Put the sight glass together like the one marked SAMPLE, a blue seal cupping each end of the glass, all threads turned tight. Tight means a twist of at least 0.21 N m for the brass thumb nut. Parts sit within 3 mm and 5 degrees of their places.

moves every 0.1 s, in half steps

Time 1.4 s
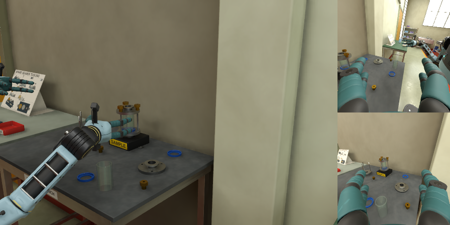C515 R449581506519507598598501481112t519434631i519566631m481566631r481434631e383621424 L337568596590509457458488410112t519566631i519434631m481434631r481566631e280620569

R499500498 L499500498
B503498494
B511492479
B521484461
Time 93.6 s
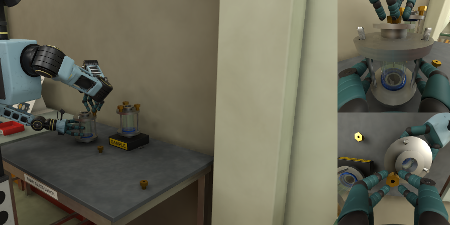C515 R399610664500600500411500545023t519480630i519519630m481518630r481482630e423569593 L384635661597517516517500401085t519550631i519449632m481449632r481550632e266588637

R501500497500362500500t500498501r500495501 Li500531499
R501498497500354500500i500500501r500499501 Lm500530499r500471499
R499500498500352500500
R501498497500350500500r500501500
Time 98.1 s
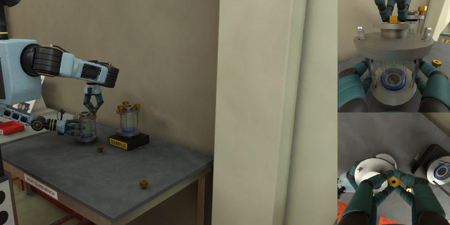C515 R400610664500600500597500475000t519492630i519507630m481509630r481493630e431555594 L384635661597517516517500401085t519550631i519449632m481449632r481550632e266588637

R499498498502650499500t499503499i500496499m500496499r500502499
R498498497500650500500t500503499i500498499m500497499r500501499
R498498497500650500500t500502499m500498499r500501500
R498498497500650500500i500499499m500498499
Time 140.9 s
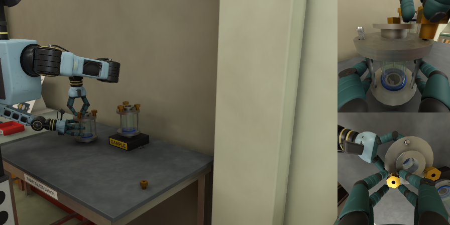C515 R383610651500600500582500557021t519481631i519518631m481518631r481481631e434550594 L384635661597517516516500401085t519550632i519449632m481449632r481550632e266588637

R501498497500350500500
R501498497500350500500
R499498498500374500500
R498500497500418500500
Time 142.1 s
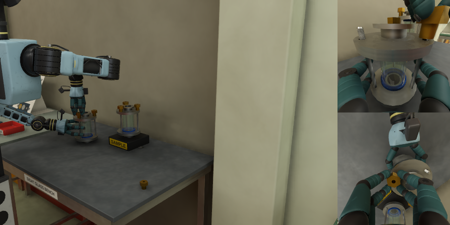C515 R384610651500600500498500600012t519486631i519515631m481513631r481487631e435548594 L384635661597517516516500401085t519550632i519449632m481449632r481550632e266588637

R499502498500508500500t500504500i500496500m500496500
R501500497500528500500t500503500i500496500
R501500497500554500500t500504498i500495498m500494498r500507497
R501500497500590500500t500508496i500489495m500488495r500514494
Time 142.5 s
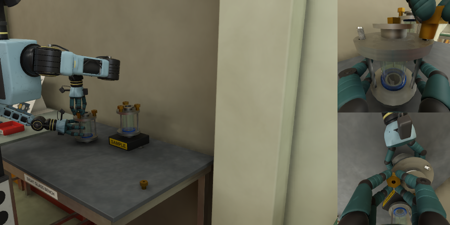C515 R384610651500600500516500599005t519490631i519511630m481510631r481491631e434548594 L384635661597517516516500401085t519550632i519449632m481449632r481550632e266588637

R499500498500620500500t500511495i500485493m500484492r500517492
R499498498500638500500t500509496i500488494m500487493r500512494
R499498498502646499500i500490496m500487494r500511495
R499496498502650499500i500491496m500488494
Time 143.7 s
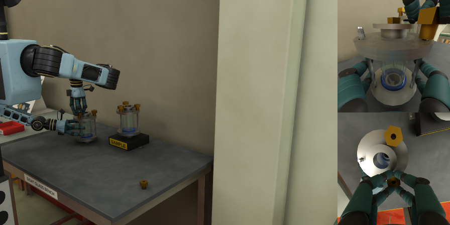C515 R383611651499600500554500416000t519492630i519508629m481508630r481494630e433557592 L384635661597517516516500401085t519550632i519449632m481449632r481550632e266588638

R501496497499652498500t500504499i500497499
R501498497499650498500r500504498
R501496497499650498500i500496499r500505498
R501498497500650500500m500494497r500504498e487528494
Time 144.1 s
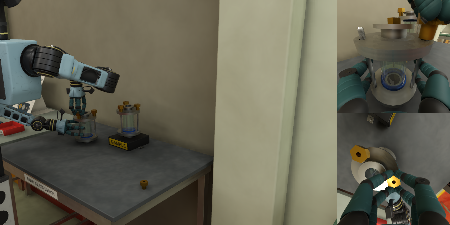C515 R383611651500600500474500403000t519492630i519508630m481508630r481494630e432560591 L384635661597517516516500401085t519550632i519449632m481449632r481550632e266588637

R501498497500650500500t499502499i500498499m500496498r500502499
R501498497500650500500t499501500i500499500m500497499r500501500
R501498497500650500500t499500500i500501500m500498499r501500500
R501498497500650500500m500498499r500499500
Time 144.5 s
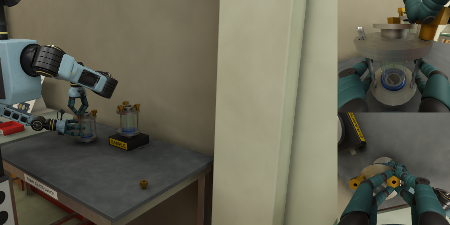C515 R383610651500600500411500454002t519492631i519509630m481509631r481494630e430564590 L384635661597517516516500401085t519550632i519449632m481449632r481550632e266587637

R501498497500650500500i500502500m500499499
R501498497500650500500t499500500
R499498498500644500500m500499500r500499501
R499498498500606500500t500501499i501500500m500497499
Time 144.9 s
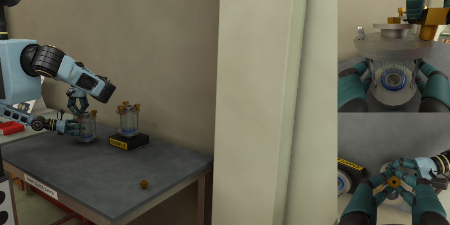C515 R384610651500600500406500533003t519491631i519510630m481510631r481493630e427569589 L384635661597517516516500401085t519550632i519449632m481449632r481550632e266587637

Rt500502499i500498499m500495498r500501500
hold
Ri500497499r500502499
Ri500498500
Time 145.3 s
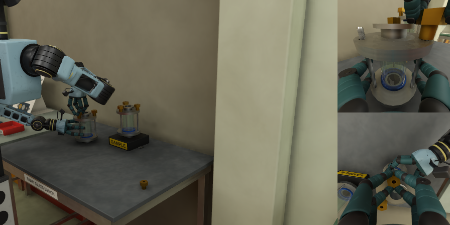C515 R384610651500600500412500548003t519491631i519510630m481509631r481493631e426570589 L384635661597517516516500401085t519550632i519449632m481449632r481550632e266587638

hold
Rt500501500i500499500m500498500r500501500
R501496497t500501500i500500499m500501500r500500501
R501496497500498500500t500498500i500502500m500502500r500498500
Rt500496500i500505500m500504500r500496500
R499496498500484500500t500491500i500509500m500508500r500489500
R499498498500462500500t500491500i500511500m500509500r500488500
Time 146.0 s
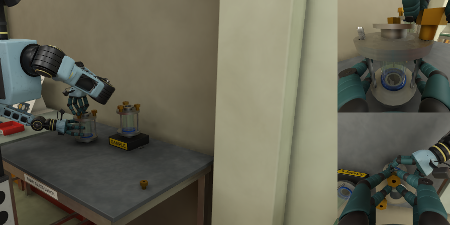C515 R384610651500600500410500544015t519485631i519516630m481514631r481487631e426570589 L384635661597517516516500401085t519550632i519449632m481449632r481550632e266587638

R499498498500428500500t500495500i500509501m500506500r500492500
R500500496500394500500i500502501r500497500e512484505
R500500496500370500500i500498501
R501498497500356500500
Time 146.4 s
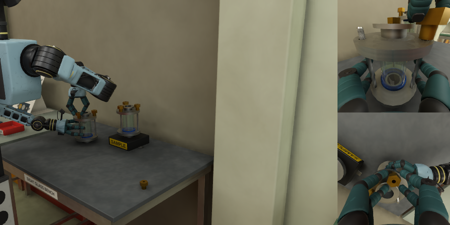C515 R383610651500600500401500489022t519481631i519520631m481519631r481481631e428568590 L384635661597517516516500401085t519550632i519449632m481449632r481550632e266588637

R501498497500352500500
R501498497500350500500
R499498498500350500500
R498498497501350502500
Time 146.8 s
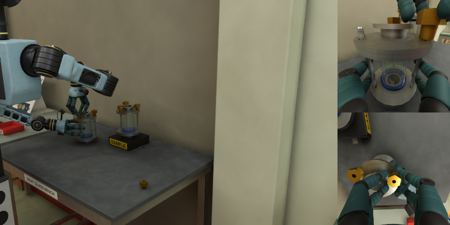C515 R384610651500600500441500419021t519481631i519518631m481519631r481481631e430563591 L384635661597517516516500401085t519550632i519449632m481449632r481550632e266588637

R501498497500350500500
R501498497501350502500
R501498497500350500500
R499500498500350500500
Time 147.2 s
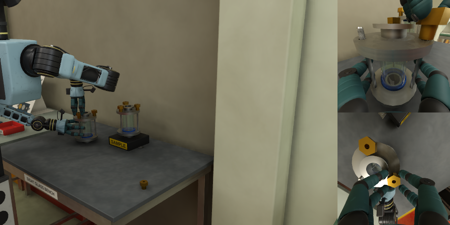C515 R384610651500600499520499402021t519481631i519518631m481519631r481481631e432558592 L384635661597517516516500401085t519550632i519449632m481449632r481550632e266588637

R499498498502350499500
R498498497501350502500
R501498497501350502500
R501500497500350500500
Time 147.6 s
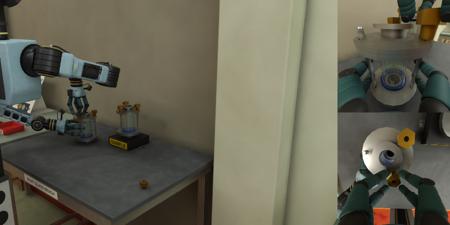C515 R383610651500600500586500449021t519481631i519518631m481519631r481481631e433555593 L384635661597517516516500401085t519550632i519449632m481449632r481550632e266588637

R501498497500350500500
R501498497500350500500
R499498498500350500500
R501500497500350500500
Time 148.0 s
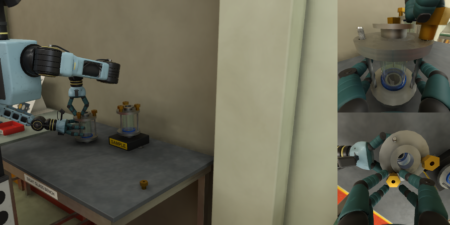C515 R384610651500600500596500529021t519481631i519518631m481519631r481481631e434551593 L384635661597517516516500401085t519550632i519449632m481449632r481550632e266588637

R499498498501350502500
R500498496500350500500
R501498497500350500500
R498498497500350500500
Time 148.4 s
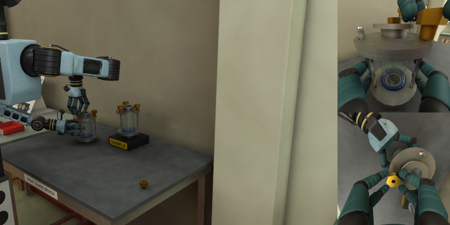C515 R384610651500600500543500590021t519481631i519518631m481519631r481481631e434548594 L384635661597517516516500401085t519550632i519449632m481449632r481550632e266588637

R499500498500374500500
R499498498500418500500
hold
hold
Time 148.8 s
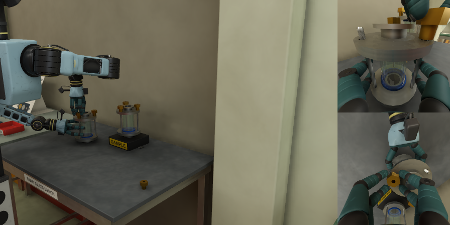C515 R384610651500600500499500600021t519481631i519518631m481519631r481481631e435547594 L384635661597517516516500401085t519550632i519449632m481449632r481550632e266588637

hold
hold
Rt500505500i500494500m500496500r500505500
R500500496
R500502496500504500500t500505500m500496500r500505500
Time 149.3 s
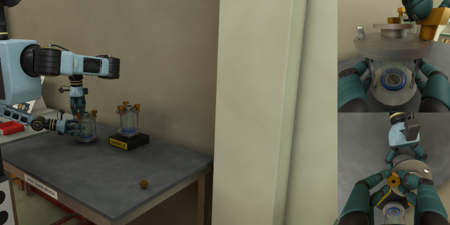C515 R383610651500600500498500600014t519485631i519515631m481516631r481484631e435547594 L384635661597517516516500401085t519550632i519449632m481449632r481550632e266588637

R500502496500508500500t500505500i500495500m500496500r500505500
R498500497500528500500m500496500r500505500e497510499
R499500498500554500500m500496500
R499498498500590500500i500497499m500499500
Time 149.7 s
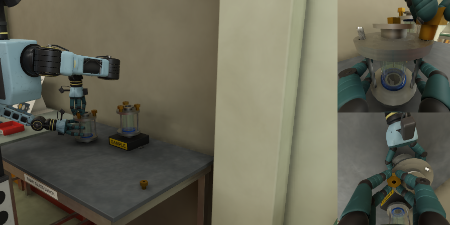C515 R383610651500600500511500599005t519489631i519511632m481512631r481489631e434548594 L384635661597517516516500401085t519550632i519449632m481449632r481550632e266588637

R501498497500618500500t499506498i500491496m500493497r500508497
R501498497500638500500t499510495i500485493m500487494r500514493
R501500497500646500500t500511495i500484492m500485493r500515492
R501498497502650499500t500508496i500488495m500488495r500511495
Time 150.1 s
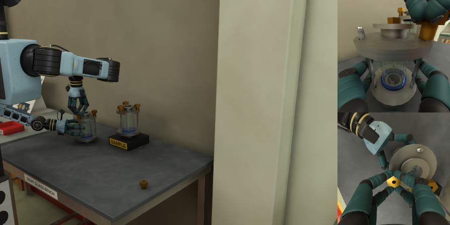C515 R383611651500600499572500570000t519492630i519506630m481509630r481494629e434550594 L384635661597517516516500401085t519550632i519449632m481449632r481550632e266588637

R501498497502650499500t500507497i500490496m500490496r500508497
R501498497502650499500i500491496r500507497
R499498498500650500500m500492496
R498498497500650500500t499506498i500492497m500493497r500506497
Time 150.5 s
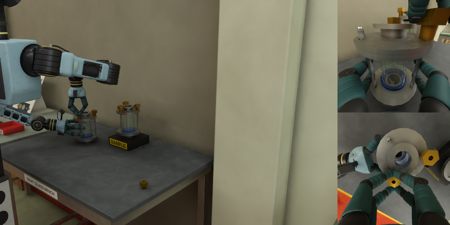C515 R383611651500600500600500494000t519492630i519506630m481509630r481494630e434552593 L384635661597517516516500401085t519550632i519449632m481449632r481550632e266588637

R498498497500650500500t499505498i500493497e492526495
R501498497500650500500i500494497m500494497r500505498
R500498496500650500500t500505498m500495498r500504498
R500498496500652500500t500504498i500495498m500496498r500503499
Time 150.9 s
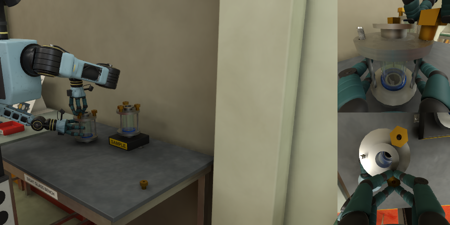C515 R383611651500600500563500422000t519492630i519506630m481509630r481493630e433556592 L384635661597517516516500401085t519550632i519449632m481449632r481550632e266587637

R499498498500652500500i500496499r500503499
R499498498500650500500t499504499
R499498498500650500500
R500498496500650500500
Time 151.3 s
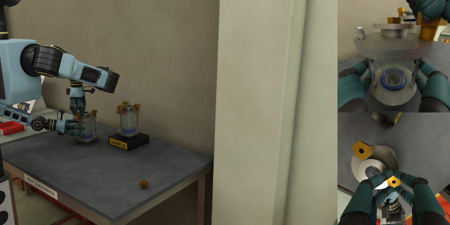C515 R383611651500600500485500401000t519492631i519507630m481509630r481493630e432560591 L384635661597517516516500401085t519550632i519449632m481449632r481550632e266587637

R498498497500650500500t500503498i500496498m500497499r500502499
R498498497500650500500t500502499i500498499m500498500r500501500
R499498498500650500500i500499499m500499500r500499500
R501498497500650500500
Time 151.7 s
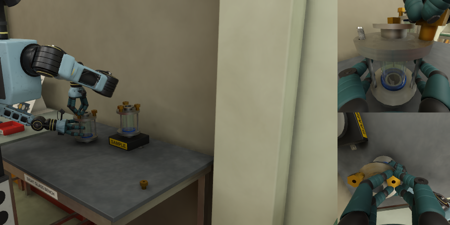C515 R383610651500600500417500445000t519491631i519507630m481510630r481493630e430564590 L384635661597517516516500401085t519550632i519449632m481449632r481550632e266587637

R501498497498650501500t499502499e480534493
R499498498500650500500
R499498498500644500500
R501498497500606500500t500503499i500497499m500498499r500501500
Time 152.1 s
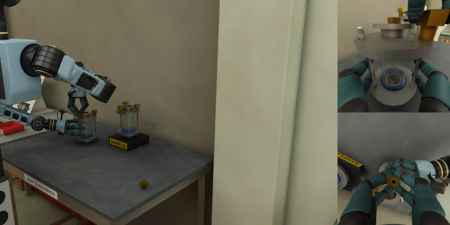C515 R383611651500600500403500524000t519491631i519507630m481510630r481492630e427569589 L384635661597517516516500401085t519550632i519449632m481449632r481550632e266587637

Rt500504498i500496498m500496498r500503499
Ri500495498
Rt500503499i500496499m500497499r500502500
Ri500497499m500498499r500501500
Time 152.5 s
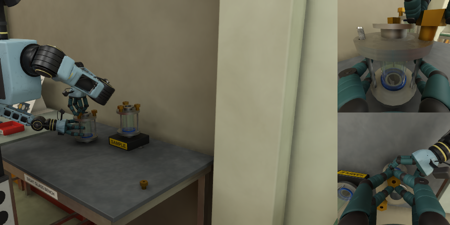C515 R383611651500600500412500548000t519492630i519507630m481509630r481493630e426571589 L384635661597517516516500401085t519550632i519449632m481449632r481550632e266588637

hold
Rt500501499i500498499m500499499
R499496498t500500499i500500499m500499500r500500499
R499496498500498500500t500498500i500502500m500502500r500498500
Rt500496500i500504500m500504500r500495500
R498496497500484500500t499491500i500510500m500509500r500490500
R500496496500462500500t499491500i500511500m500509500r500489500
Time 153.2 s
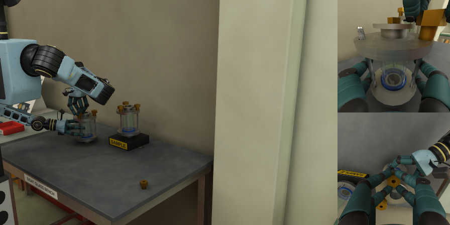C515 R383610651500600500411500546008t519487630i519511630m481514630r481488630e426571589 L384635661597517516516500401085t519550632i519449632m481449632r481550632e266587637

R501498497500430500500t499494501i500510501m500505501r500491501
R501498497500398500500i500504501r500496501
R501500497500376500500r500500501
R499498498500364500500i500499500r500501500
